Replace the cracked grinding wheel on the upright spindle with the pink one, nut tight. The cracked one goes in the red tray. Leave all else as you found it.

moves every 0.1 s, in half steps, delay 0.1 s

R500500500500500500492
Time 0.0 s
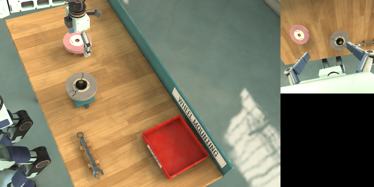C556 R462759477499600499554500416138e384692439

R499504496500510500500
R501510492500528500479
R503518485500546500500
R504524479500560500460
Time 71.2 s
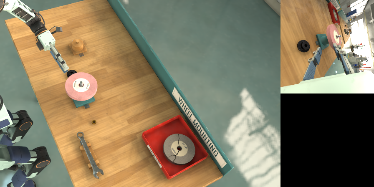C556 R442806479558547434519413454049e383705472

R509506519554522531500
R511510516554524529500
R513518514554524529500
R515522514554522529500
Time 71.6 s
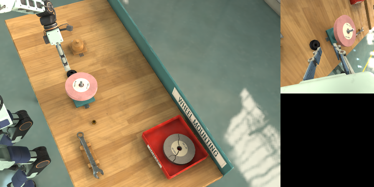C556 R444808483529585456523449417049e385696453

R516524511552522527500
R516522509549522526500
R514518508540518521500
R509514506531512517500
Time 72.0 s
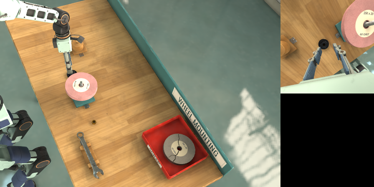C556 R447812486508599485516484403049e387695446

R505510505518508511500
hold
R498500500502500500500
hold
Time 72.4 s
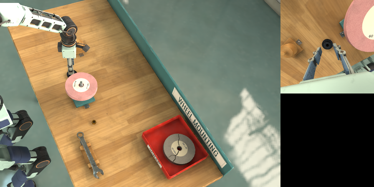C556 R449814487499600500510500400049e390695443

hold
R500518500
R502534498498500498500
R502538498
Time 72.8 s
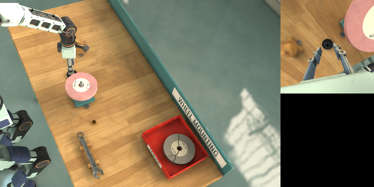C556 R448817487499600500510500401049e392696444

R500532500
R500524500
R500518500
hold
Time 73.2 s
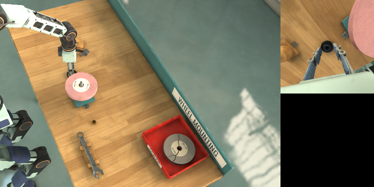C556 R449823486500600499510499401049e394697446

R500502500
R500500500500500500460
R500500500500500500460
R500500500500500500460
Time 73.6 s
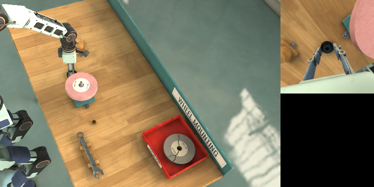C556 R449824486500600499510499401042e394697446

R500500500500500500463
hold
hold
hold
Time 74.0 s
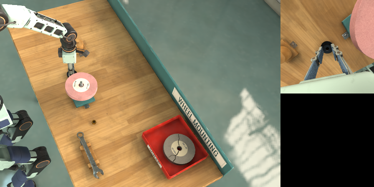C556 R449824486500600499510499401033e394697446

hold
R500470500500492500500
R500438500500482500500
R500412500500476500500
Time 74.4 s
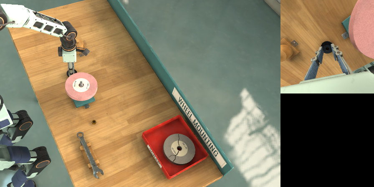C556 R449820486500600499514499401033e393697446

R500404500500472500500
R500398500500470500500
R501400494500468500500
R513416473498462500500
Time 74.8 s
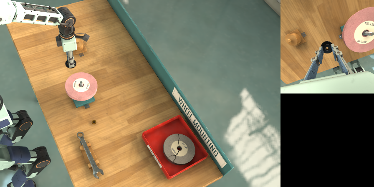C556 R449796486501600500538500408033e383692438

R529438446498454500500
R541468425500452502500
R545494414500454500500
R547506410498456500500
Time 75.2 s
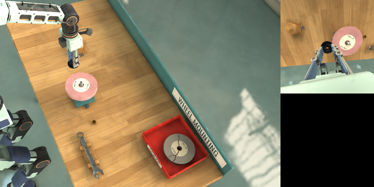C556 R455788474500600500564500423033e381691435

R545506414498458498500
R538504428498464498500
R526502444498472498500
R515500469498484500500
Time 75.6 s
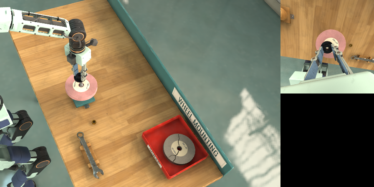C556 R465789456500600500585500447033e384692432

hold
hold
hold
hold
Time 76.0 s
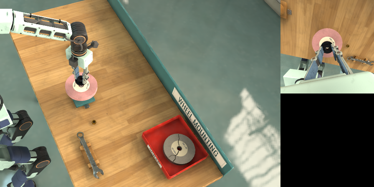C556 R465789454500600499586500449033e385692432

R500500500502500498500
hold
R498504498
R500508500
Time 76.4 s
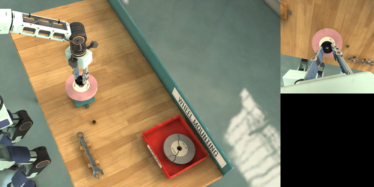C556 R465790454501600500586499449033e384691431

R500510500
R500510500
R500510500
R500508500
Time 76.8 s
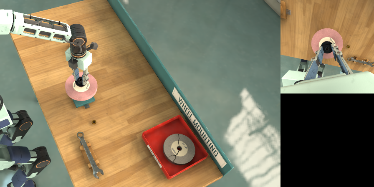C556 R465792454501600500586499449033e385692431

R500508500
R500510500
R500510500
R500510500
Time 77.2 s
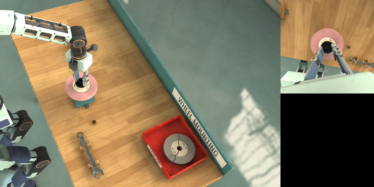C556 R465794454501600500586499449033e386692432

R500510500
R500508500
R500508500
R500508500
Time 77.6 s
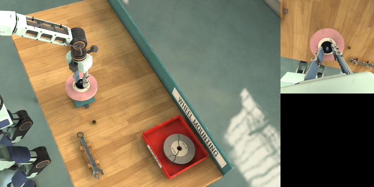C556 R465797454501600500586499449033e387692432

R500510500
R500508500
R500498500
hold
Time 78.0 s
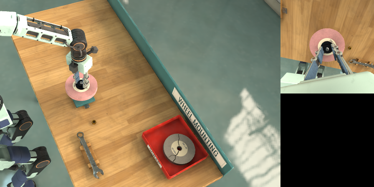C556 R465798454500600500586500449033e387692432

hold
hold
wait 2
R500500500500500500513
hold
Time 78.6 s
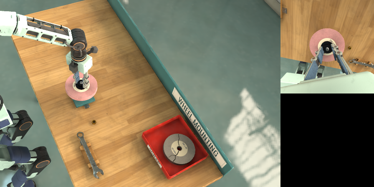C556 R465798454501600500586499449033e387692432

hold
hold
R500498500
R500478500
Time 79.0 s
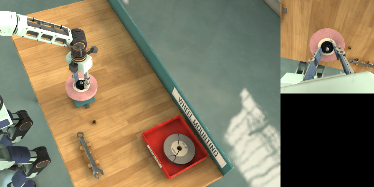C556 R465797454501600500586499449046e387692432

R500454498500498502500
R510450478500488502500
R526462451500474500495
R536480428500462500500
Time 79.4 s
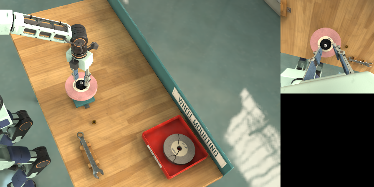C556 R467789451500600500589500454046e385692431

R542492417500456500493
R545500413500454500500
R545502413498452500497
R542512417498450500500
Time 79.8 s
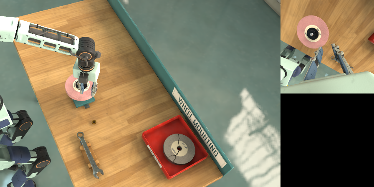C556 R477787431499600501600501490036e392694427

R539526424498448498500
R527554448500450498500
R512580477500454498500
R503594495498456498500
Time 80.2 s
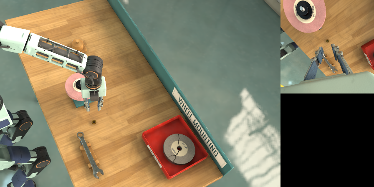C556 R483798419499600501596500527036e401697423

R500594500498458498500
R500580502500466498500
R500560500500476500500
R500534500500486500500
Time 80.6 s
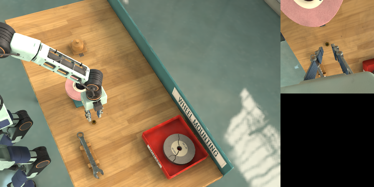C556 R483814419500600501587500549036e406700422

hold
R498500500500498498500
hold
hold
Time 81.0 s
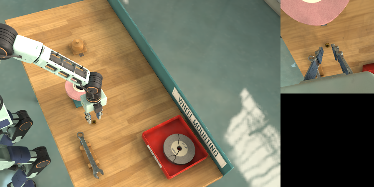C556 R483817419500600500585500553036e408701422

R500522502500500500494
R501542504
R500542502
R498526500
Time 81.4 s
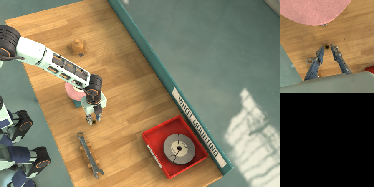C556 R483823420500600500585500553030e410702422

R498512500
R500504500
hold
R500500500498500500470
R500500500
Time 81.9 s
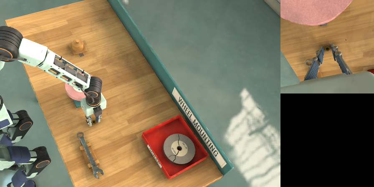C556 R483825420500600500585500553030e412703421

hold
hold
hold
hold
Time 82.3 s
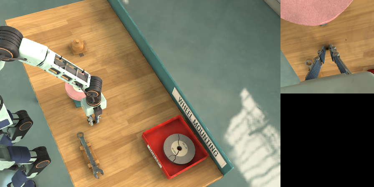C556 R483825420500600499585501553018e412703422

hold
hold
R500470500500494500500
R500436500502488500500
R500410500502482500500
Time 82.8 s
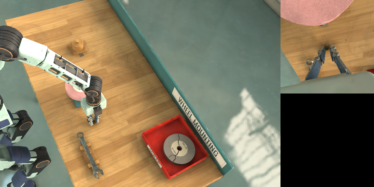C556 R483821420500600500583500556018e408701421

R500402500500478500500
R498398502500478500500
R493402507500476500500
R481420532500470502500
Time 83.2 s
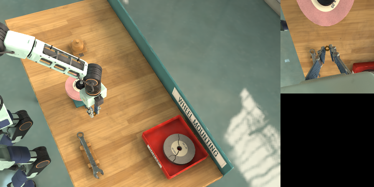C556 R482800420501600500573499568018e399696422

R469442563500466502500
R461474584498466500500
R456496591500468500500
R454506592500468500500
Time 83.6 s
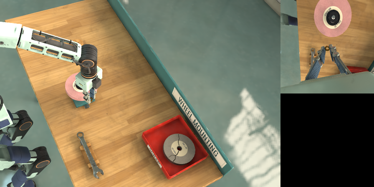C556 R477789431500600500557500582018e392694424

R455506587500470502500
R461504576500476502500
R472504558502480502500
R485502531
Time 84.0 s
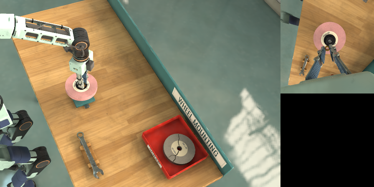C556 R466791452500600499535501594018e386692428

hold
R500500500500500500500
hold
hold
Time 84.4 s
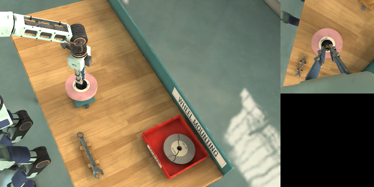C556 R465791454500600500533500595018e386692428

R500502498
R498506498
R498506498500504500500
R500506500500508500500
